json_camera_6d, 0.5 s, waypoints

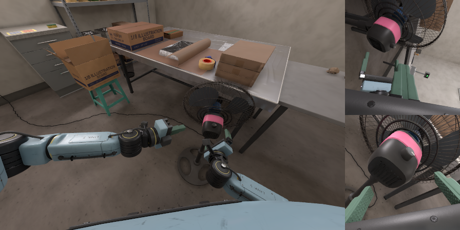R 223 118 575, 31 -41 86, 59 -62 -51, 110. L 39 55 482, 84 -17 52, 24 -75 -62, 0. Camera 1197, 0 -68 -73
{"right": {"position": [0.223, 0.118, 0.575], "rotation": [-0.745, -0.666, -0.044, 0.589, -0.625, -0.512], "gripper": 0.110}, "left": {"position": [0.039, 0.055, 0.482], "rotation": [-0.493, -0.641, 0.589, 0.236, -0.750, -0.618], "gripper": 0.000}}

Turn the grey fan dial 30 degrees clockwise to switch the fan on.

{"right": {"position": [0.216, 0.064, 0.556], "rotation": [-0.426, -0.905, -0.021, 0.903, -0.423, -0.075], "gripper": 0.110}, "left": {"position": [0.039, 0.055, 0.482], "rotation": [-0.493, -0.641, 0.589, 0.236, -0.750, -0.618], "gripper": 0.000}}
